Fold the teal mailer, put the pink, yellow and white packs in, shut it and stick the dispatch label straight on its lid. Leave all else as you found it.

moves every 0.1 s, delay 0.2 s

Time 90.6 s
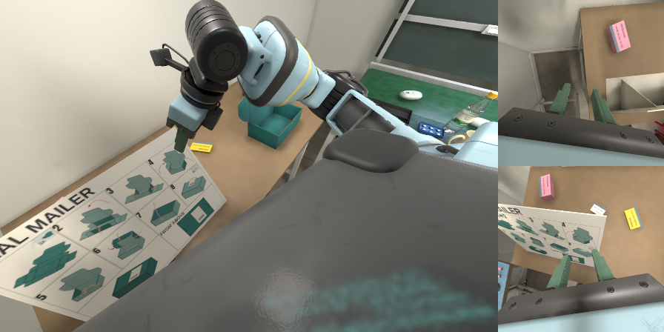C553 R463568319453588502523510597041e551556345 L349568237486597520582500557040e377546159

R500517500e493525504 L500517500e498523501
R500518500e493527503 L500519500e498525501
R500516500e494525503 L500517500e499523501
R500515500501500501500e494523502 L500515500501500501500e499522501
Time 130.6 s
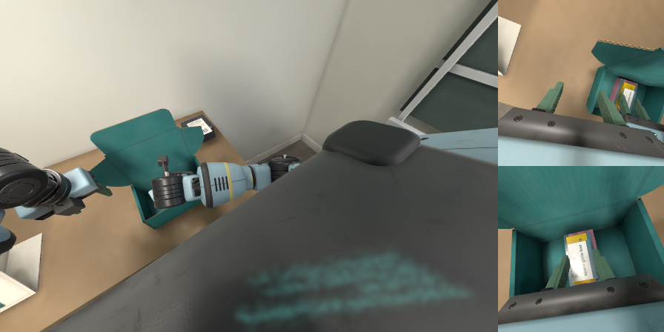C552 R431630326463579550580500560045e526598320 L396601299477594526575500566064e378567217

hold
hold
R503487495 L499500501500506500476
R507474491 L498500503501511500500
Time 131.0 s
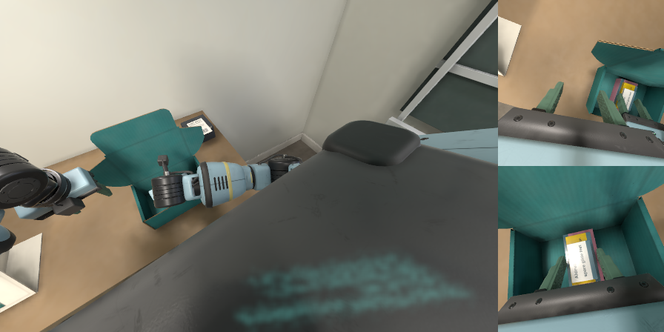C553 R431630326463579549580500560057e525598319 L396601299477594526575500566064e378567217

R509468494500495500500 L498499504502515500500
R509470499500490499500 L497498504502518500500
R510477507500486498500e516486521 L496497505502519500500
R511483514500483498500 L495497506502519499500
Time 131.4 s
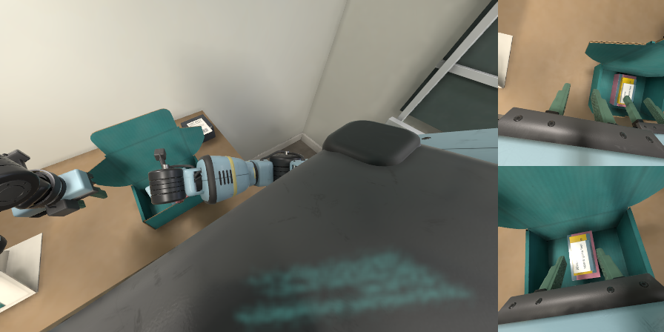C552 R434620324461579547577500564057e526596322 L395601301482593532586499552040e377567215

R514485519499482498500 L494496506502519499500
R517484521499481499500 L493495506503519500500
R519484522500481499500 L493495506503519500500
R520483524500482498500 L493495506502519500500
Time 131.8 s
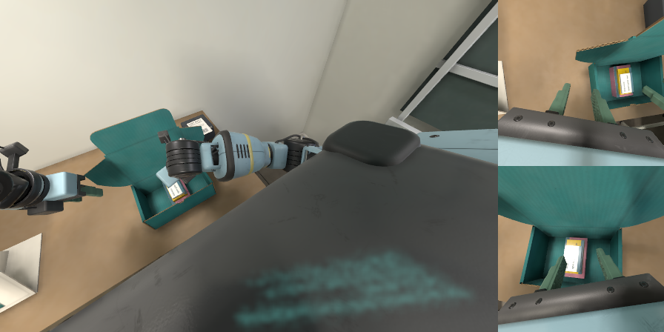C553 R439612329454580538561498579057e535590330 L393599303492592537596497528040e375565211

R521483525499482498500 L493495506502520500500
R522483526499482498500 L492496506502520499500
R522483526500482498500 L492495506502519499500
R522481525500482498500 L492495506503519500500
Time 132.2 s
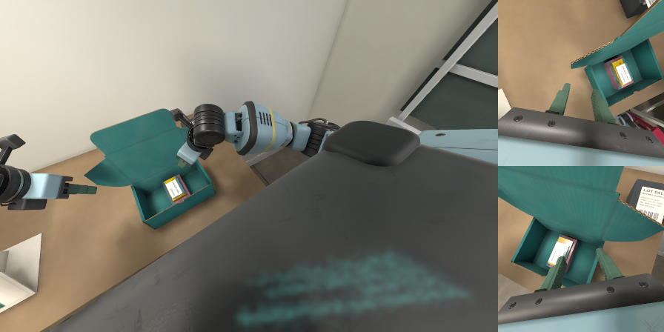C553 R448605339447582523537498593057e550582338 L390597305503591541600497499040e374564209

R521482524499482499500 L491495506503519500500
R519483523499482499500 L491495506502519500500
R517485522500481498500 L492495506502519500500
R515486522500481498500 L493496506502519500500e502494510
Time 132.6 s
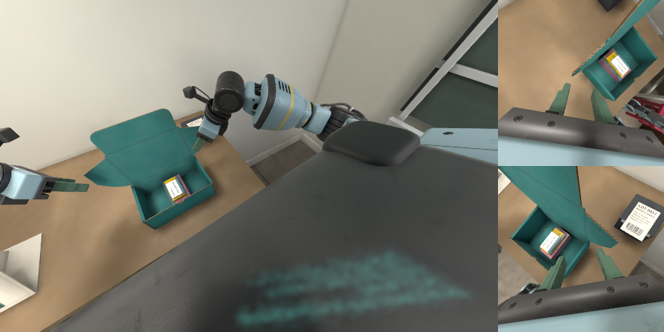C553 R458597351445583506507498600057e562574342 L386595308518589541594496467040e374563210

R511488520500482498500 L493497506502519500500
R508490519500482498500 L493496506502519500500
R504495517500482498500 L494498506502519500500
R500496516500482498500 L495497507503519500500
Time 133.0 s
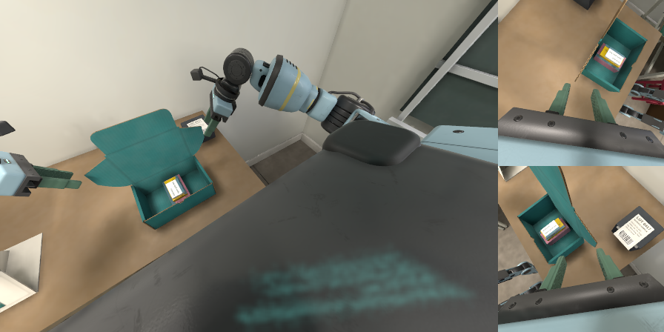C553 R464591361448585491479498598057e564568344 L382593311530588537581498441040e375561215

R494500513500481498500 L496498506502517500500
R490504512500482498500 L497498504501513500500
R488507509500485498500 L499500502501507500500
R488507507500488499500
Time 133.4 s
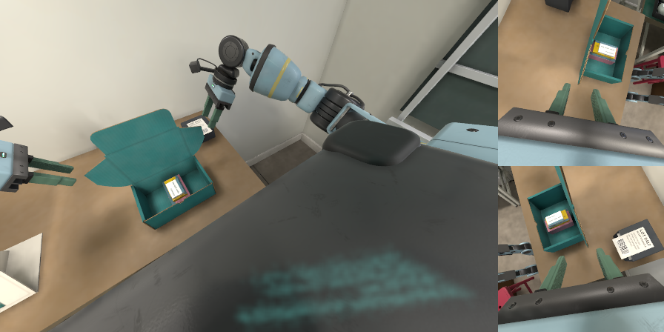C553 R463590367454586476453500588057e555565346 L380592313539587531562499422040e378560223

R492505503500493499500
hold
hold
hold
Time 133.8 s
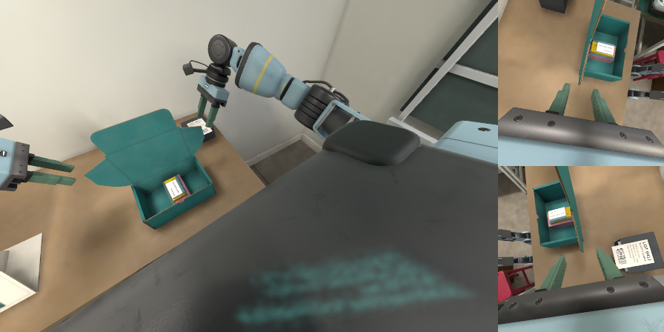C553 R459592370460586469441501580057e544562346 L381592314541586530559500419040e379559225

R500500501
R499501500500500500477 L500501500500500500494
R496508497 L504508503
R494516494501500501500 L508516506
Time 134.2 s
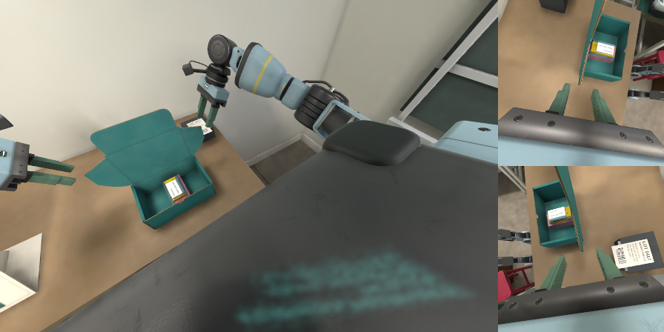C553 R459592370460587470441501580056e544562346 L380592314540586530559500420040e378559225

R492521493 L510521507
R492521494 L510521507
R492520493500501500500e500508498 L510520506500501501500
R493518493e501507498 L509519506
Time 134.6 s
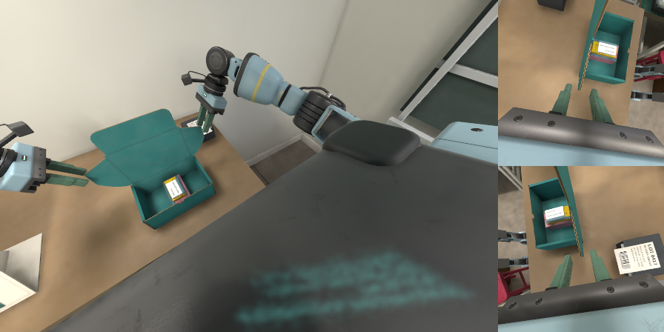C553 R456599367460587470440500580034e544566344 L384599316540587530559500419034e380562226

R496511496 L506511504
R498503499 L502503502
hold
hold
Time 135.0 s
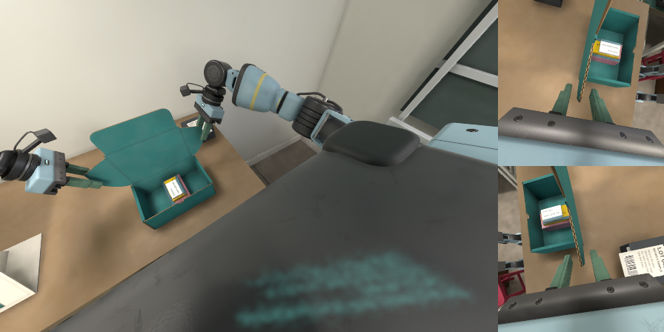C553 R454605365459587471441500581034e543568343 L387605318540587529559500419034e381566227

R500500500500500500466 L500500500500500500466
hold
hold
hold
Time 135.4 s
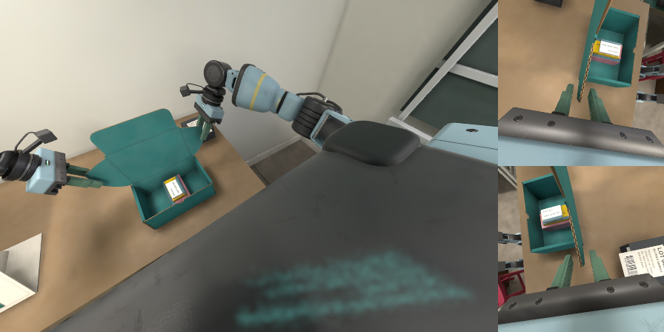C553 R454605365459587471441500581032e543568343 L387605318540587529559500419029e382566227

hold
hold
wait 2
R502500497500506501504 L502500497500494500504
R503500495500513501500 L504500495500487500500e492502482
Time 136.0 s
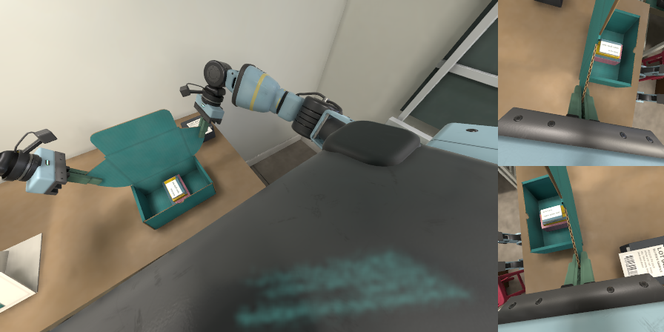C553 R454605365459587471441500581002e543568343 L387605318540587529559500419002e382566227

R504500493500517500500 L506500493500483500500
R504500493500518500500 L507500493500482499500
R503500492500519500500 L507500494500482499500
R502500492500519500500 L508500495500482499500
